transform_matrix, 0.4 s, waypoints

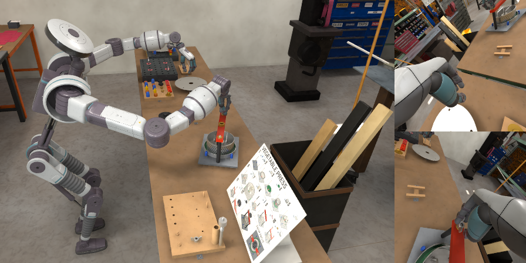R 901 -224 187, 0 0 -100, 70 72 0, 10, tips -6 38 148, 31 58 151, 5 78 152. L 883 416 193, 0 0 -100, -71 71 0, 16, tips 21 -40 153, 30 -76 155, 6 -76 155. Base. Camera 206 -1744 1107, 28 79 -54, 95 -32 3
right matrix: -0.716 0.698 0.001 0.901 0.698 0.716 -0.003 -0.224 -0.003 -0.001 -1.000 0.187; gripper: 0.010; thumb: -0.006 0.038 0.148; index: 0.031 0.058 0.151; middle: 0.005 0.078 0.152
left matrix: -0.709 -0.705 0.003 0.883 -0.705 0.709 0.004 0.416 -0.005 0.001 -1.000 0.193; gripper: 0.016; thumb: 0.021 -0.040 0.153; index: 0.030 -0.076 0.155; middle: 0.006 -0.076 0.155
base: 0.000 0.000 0.000

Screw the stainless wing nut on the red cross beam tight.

right matrix: -0.726 0.687 0.001 0.902 0.687 0.726 -0.005 -0.227 -0.004 -0.003 -1.000 0.188; gripper: 0.044; thumb: 0.019 0.031 0.153; index: 0.030 0.095 0.153; middle: 0.007 0.100 0.154
left matrix: -0.709 -0.705 0.003 0.883 -0.705 0.709 0.005 0.415 -0.005 0.002 -1.000 0.193; middle: 0.006 -0.077 0.154
base: 0.000 0.000 -0.001
